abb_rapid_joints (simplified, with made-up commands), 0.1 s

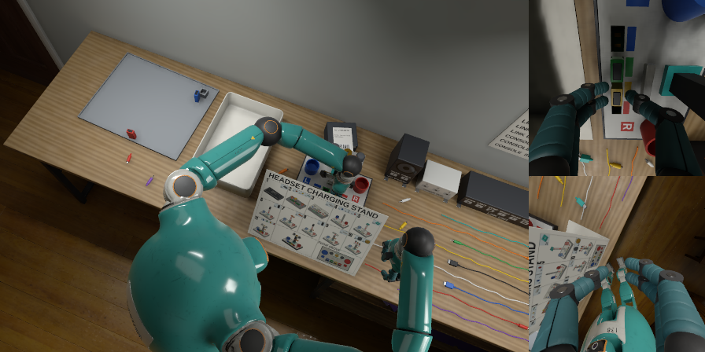R joints 119 70 -82 95 -68 97 -16, 480 -215 327, 0 -1 -100, -36 -93 1, 22, tips 0 -20 146, 12 19 147, -12 19 146. L joints 97 38 -87 67 -85 75 87, 574 108 61, -1 0 -100, 79 62 -1, 22, tips 0 20 146, 12 -19 146, -12 -19 147. Torso joints 457. Base. Camera -10 -247 1492, 24 34 -91, 88 -47 6
T_ROB_R: MoveAbsJ [119.4,69.7,-81.8,95.4,-67.8,96.9,-16.5], v10, fine, tool0;
T_ROB_R: g_MoveTo 22.4;
T_ROB_R: Set_thumb [0.0,-20.4,145.5];
T_ROB_R: Set_index [11.5,19.2,146.6];
T_ROB_R: Set_middle [-11.5,19.1,146.2];
T_ROB_L: MoveAbsJ [97.1,38.0,-87.4,67.4,-84.6,75.3,87.1], v10, fine, tool0;
T_ROB_L: g_MoveTo 22.3;
T_ROB_L: Set_thumb [0.0,20.4,145.7];
T_ROB_L: Set_index [11.5,-18.8,146.1];
T_ROB_L: Set_middle [-11.5,-19.3,147.0];
Set_torso [456.8];
Set_base [0.0,0.0,0.0];

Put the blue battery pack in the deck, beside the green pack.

T_ROB_R: g_MoveTo 22.3;
T_ROB_R: Set_thumb [0.0,-20.0,145.5];
T_ROB_R: Set_index [11.5,18.7,146.5];
T_ROB_R: Set_middle [-11.5,19.0,146.1];
T_ROB_L: MoveAbsJ [98.9,39.7,-86.6,69.7,-83.7,77.2,85.4], v150, fine, tool0;
T_ROB_L: g_MoveTo 22.4;
T_ROB_L: Set_thumb [0.0,19.6,145.7];
T_ROB_L: Set_index [11.5,-18.9,147.1];
T_ROB_L: Set_middle [-11.5,-19.2,147.0];
Set_base [-0.1,-0.1,0.0];
